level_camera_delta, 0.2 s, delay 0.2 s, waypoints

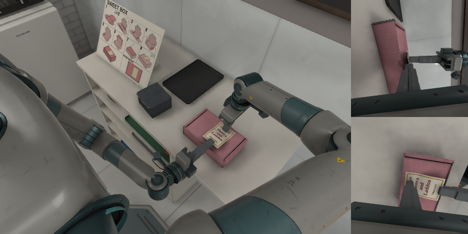R 199 745 495, -7 99 7, -73 0 -69, 0. L 128 743 427, 72 11 68, 8 -99 8, 0. Camera 819, 0 80 59, 100 0 0

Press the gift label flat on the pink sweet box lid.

R500501500500500500500 L499498499500500500514
